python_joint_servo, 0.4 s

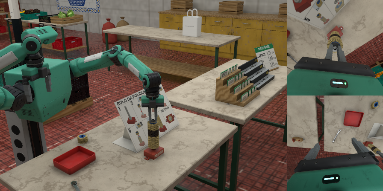R joints 160 66 -122 106 -55 115 -140, 407 -411 463, 0 0 -100, 0 100 0, 110. L joints 111 -1 -124 48 -52 81 151, 745 2 215, 0 0 -100, 93 36 0, 16. Torso joints 581. Base. Camera 1284 -1366 919, -37 86 -36, 92 38 -3
right.servo_j([2.797, 1.156, -2.124, 1.851, -0.961, 2.013, -2.441])
right.gripper.move(0.110)
left.servo_j([1.934, -0.019, -2.165, 0.844, -0.902, 1.408, 2.639])
left.gripper.move(0.016)
torso.move(0.581)
base.move(0.000, 0.000, 0.000)

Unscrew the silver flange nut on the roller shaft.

left.servo_j([1.935, -0.018, -2.164, 0.846, -0.903, 1.410, 2.635])
left.gripper.move(0.027)
